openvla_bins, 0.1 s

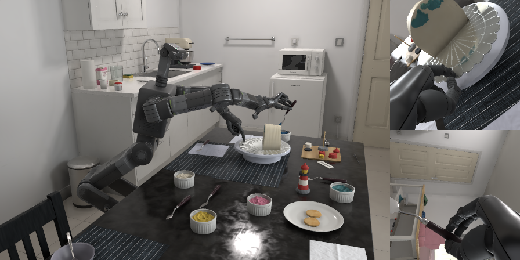R 532 -130 1934, 93 35 8, 18 -66 73, 9, tips 15 35 124, 24 57 125, 6 59 125, -10 43 56, -22 42 51. L 208 39 1870, 2 96 30, -90 -11 42, 0, tips 33 -78 95, 28 -110 121, 6 -40 64, -10 -38 59, -22 -38 54. Base. Camera 664, -2 -96 -29

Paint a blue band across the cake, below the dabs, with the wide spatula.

128 128 128 127 128 128 0 128 128 128 128 128 128 128 128 128 128 128 128 128 128 128 128 128 128 128 128 128 0 128 128 128 128 128 128 128 128 128 128 128 128 128 128 128 128 128 128
